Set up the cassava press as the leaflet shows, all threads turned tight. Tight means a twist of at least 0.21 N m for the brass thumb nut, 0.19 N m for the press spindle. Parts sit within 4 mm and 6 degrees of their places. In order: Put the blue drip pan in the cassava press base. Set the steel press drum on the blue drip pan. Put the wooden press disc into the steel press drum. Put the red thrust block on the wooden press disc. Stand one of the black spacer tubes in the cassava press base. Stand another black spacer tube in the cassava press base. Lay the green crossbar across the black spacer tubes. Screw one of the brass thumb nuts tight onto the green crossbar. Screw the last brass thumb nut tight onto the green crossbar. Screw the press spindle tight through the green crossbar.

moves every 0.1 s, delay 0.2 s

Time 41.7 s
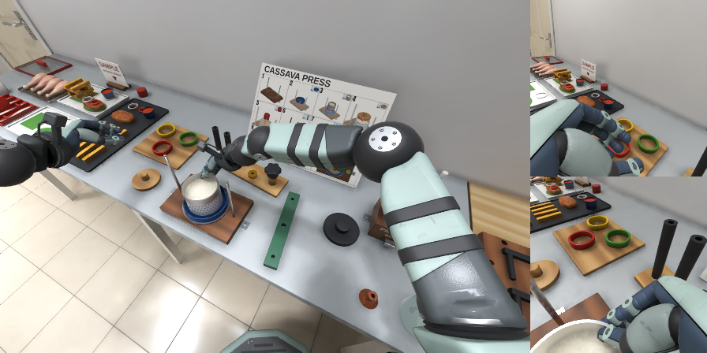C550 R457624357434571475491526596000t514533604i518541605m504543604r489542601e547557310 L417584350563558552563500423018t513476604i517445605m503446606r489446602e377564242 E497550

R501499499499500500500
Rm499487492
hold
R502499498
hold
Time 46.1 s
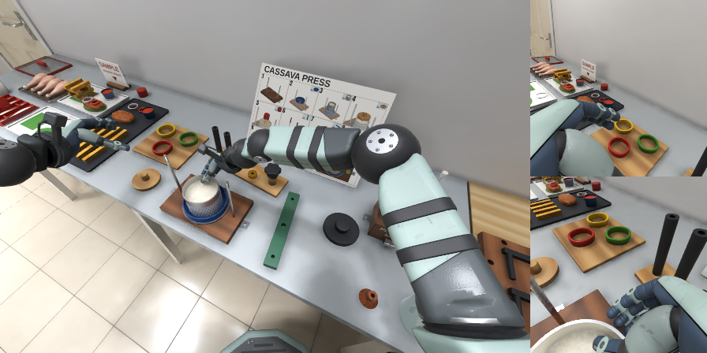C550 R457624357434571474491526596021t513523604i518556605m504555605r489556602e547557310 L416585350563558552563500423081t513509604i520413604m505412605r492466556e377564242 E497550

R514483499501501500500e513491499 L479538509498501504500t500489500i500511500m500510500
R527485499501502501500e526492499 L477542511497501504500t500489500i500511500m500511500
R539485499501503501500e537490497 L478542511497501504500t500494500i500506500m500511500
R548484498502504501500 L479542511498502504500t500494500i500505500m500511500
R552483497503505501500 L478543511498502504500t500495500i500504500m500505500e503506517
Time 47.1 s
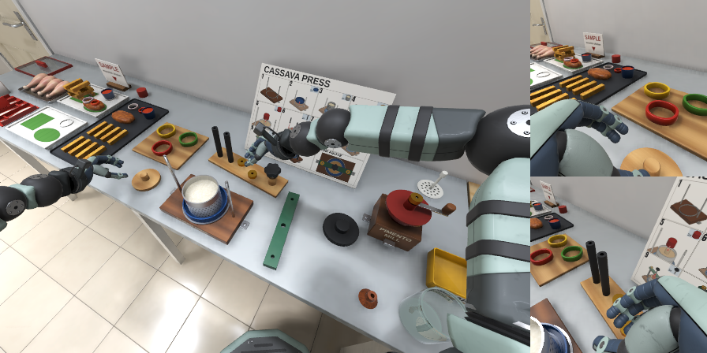C550 R496606357429570489504520598021t513523604i518556605m504555605r489556602e585544300 L392628361558570542559500419038t513485605i520436605m505434605r492466555e379570254 E497550

R552484497503508501500 L500502499r500499500
R551483497504508501500
R550482497504508502500e535507471
R549482497504509502500e533510470
R550482498505510502500
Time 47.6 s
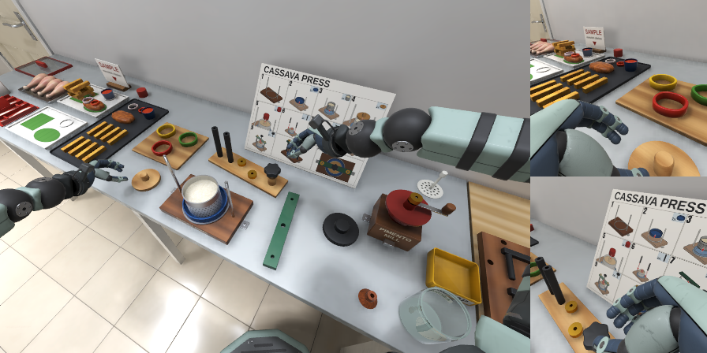C550 R523597357427568505519513597021t513523604i518556605m504555605r489556602e606545285 L390631362557571542559500419039t513486605i520435605m505435605r492466555e379571256 E497550

R550483499505510502500
R550484500505510502500
R550485500505511502500
R550486500505511502500
R549487499505511502500
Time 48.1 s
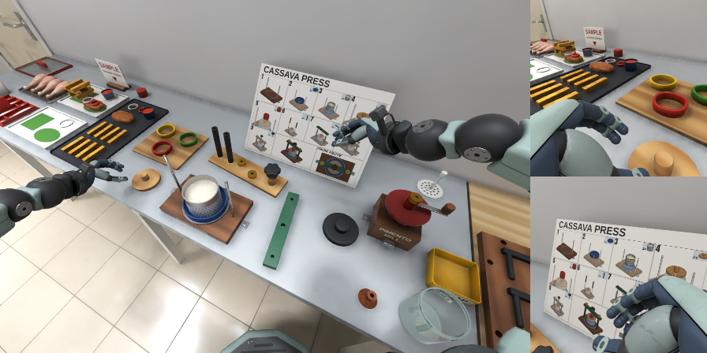C550 R551588358427563526537506593021t513523604i518556605m504555605r489556602e620552268 L390631362557571542559500419039t513486605i520435605m505435605r492466555e379571256 E497550

R546488499505511502500
R536491500504509502500
R525493500503507501500
R513496499
R504498499
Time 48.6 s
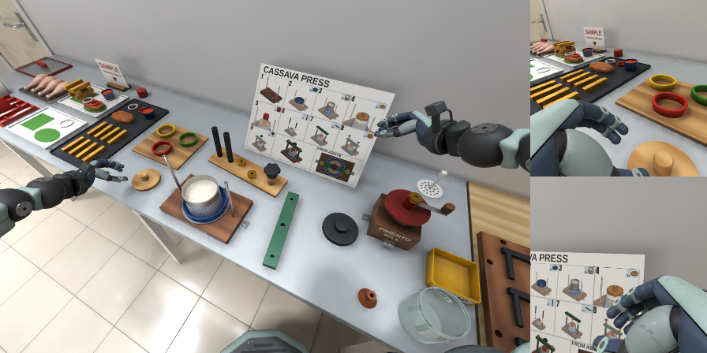C550 R572582359431558543553500585021t513523604i518556605m504555605r489556602e626561256 L390631362557571542559500420039t513486605i520435605m505435605r492466555e379571256 E497550

hold
L500499499
hold
hold
R499499499
L501499499
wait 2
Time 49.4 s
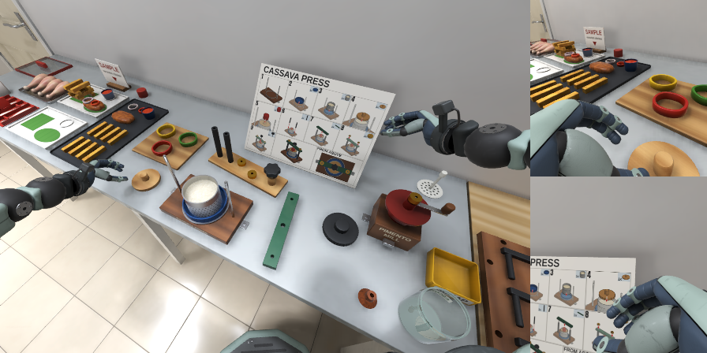C550 R573582359431558544554500584021t513523604i518556605m504555605r489556602e626561256 L390631362557571542559500420039t513486605i520435605m505435605r492466555e379571256 E497550

hold
L508507504
L515516509
L517519510
L516517509
L514515508
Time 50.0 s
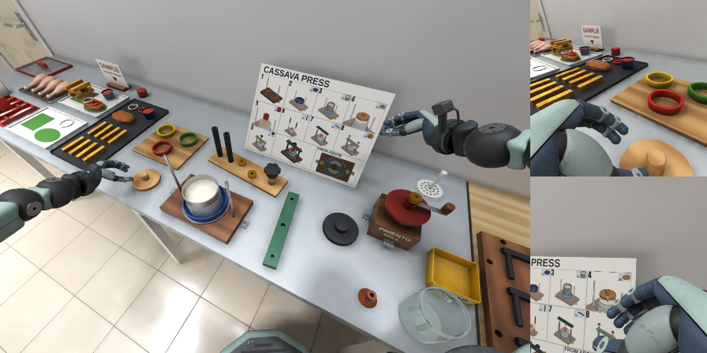C550 R573582359431558544554500584021t513523604i518556605m504555605r489556602e627561256 L394636365557571542559500419039t513486605i520435605m505435605r492466555e381573262 E497550

R500499498 L511511506
L506505503
L502501500
hold
hold
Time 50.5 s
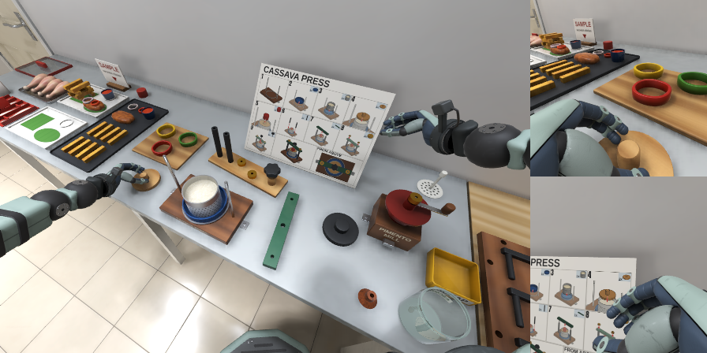C550 R573582359431558544554500584021t513523604i518556605m504555605r489556602e626561256 L400642369557571542559500420039t513486605i520435605m505435605r492466555e384575266 E497550

Lt500497500i500503500m500503500
Lt500495500i500505500m500505500
Lt500495500
Lt500495500i500505500m500505500
Lt500496500i500505500m500505500
Lt500496500i500505500m500505500
Lt500496500i500505500m500505500
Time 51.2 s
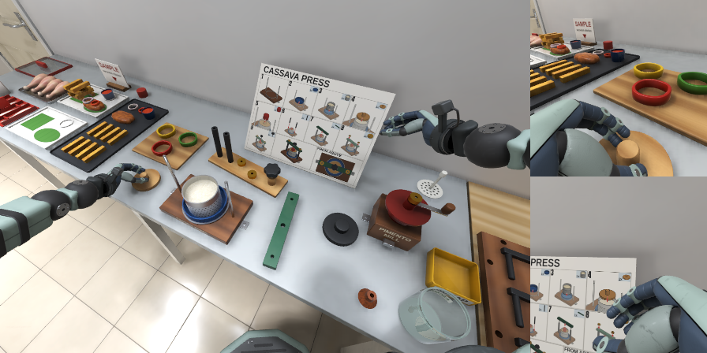C550 R573582359431558544554500584021t513523604i518556605m504555605r489556602e626561256 L400642369557571542559500420027t513480605i520441605m505441605r492466555e384575266 E497550

Lt500495500i500505500m500505500
Lt499500500i500505500m500499500
Lt500496499i500501500m500502499
Lt501489497i499503499m500505498r500500499
Lt501483495i499506498m500508497r500500497
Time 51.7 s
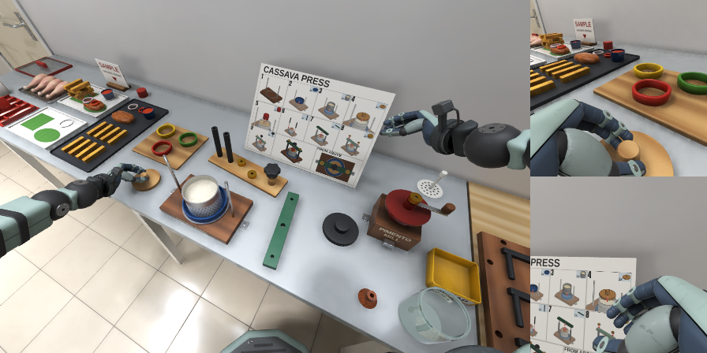C550 R573582359431558544554500584021t513523604i518556605m504555605r489556602e626561256 L400642369557571542559500420021t513479605i520447606m505445606r492466555e384575266 E497550

L501493500t501487496i499505498m500506498
L501481500500501500500t501487497i499506498m500507498r500500498
L506470504501502500500r500500498
L516462510500503500500t501488497r500500498
L527460514500503500500t501486496i499507498m500508497r500500498
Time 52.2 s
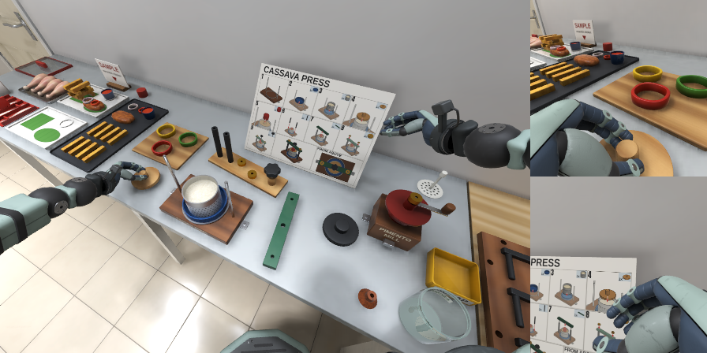C550 R573582359431558544554500584021t513523604i518556605m504555605r489556602e627561256 L400637369557571541559500419018t513477604i519447605m505445606r492466552e383572265 E497550

L534460515500503500500t501484495m500509496r500500498
L539463511500504500500t502482494i499508497r500500498
L542464505500504501500r500499498e509486512
L543467499500504501500m499509496r500499498
L544468494500504500500
